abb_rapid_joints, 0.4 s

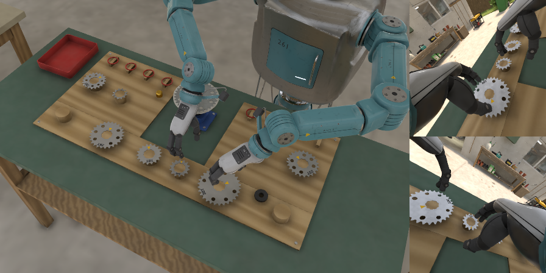R joints 117 18 -116 80 74 -49 78, 661 -57 88, 0 17 -99, 100 -3 -1, 62, tips 16 8 125, 24 85 125, 6 85 125. L joints 103 28 -93 71 87 -51 25, 672 95 99, -7 -17 -98, -91 41 0, 62, tips 15 -9 124, 24 -85 125, 6 -85 125. Torso joints 217. Base. Camera 1150 370 960, -49 -37 -79, -62 79 2
T_ROB_R: MoveAbsJ [117.0,17.8,-115.7,79.5,74.2,-49.4,78.4], vmax, fine, tool0;
T_ROB_R: g_MoveTo 62.0;
T_ROB_R: Set_thumb [15.5,8.1,124.6];
T_ROB_R: Set_index [23.7,85.0,125.2];
T_ROB_R: Set_middle [6.0,85.2,125.0];
T_ROB_L: MoveAbsJ [103.4,27.5,-92.5,71.2,86.7,-50.5,25.1], vmax, fine, tool0;
T_ROB_L: g_MoveTo 61.8;
T_ROB_L: Set_thumb [15.0,-8.6,124.5];
T_ROB_L: Set_index [24.0,-85.3,125.2];
T_ROB_L: Set_middle [6.2,-85.4,124.8];
Set_torso [217.4];
Set_base [0.0,0.0,0.0];

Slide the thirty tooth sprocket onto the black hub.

T_ROB_R: MoveAbsJ [110.5,4.1,-115.8,62.9,74.9,-48.5,81.5], vmax, fine, tool0;
T_ROB_R: g_MoveTo 62.3;
T_ROB_R: Set_thumb [15.6,7.9,124.6];
T_ROB_R: Set_index [24.4,85.3,125.2];
T_ROB_L: MoveAbsJ [98.8,27.6,-93.2,61.6,85.3,-46.6,26.7], vmax, fine, tool0;
T_ROB_L: g_MoveTo 62.2;
T_ROB_L: Set_thumb [15.2,-8.3,124.5];
T_ROB_L: Set_index [24.0,-85.5,125.2];
T_ROB_L: Set_middle [6.1,-85.6,124.8];
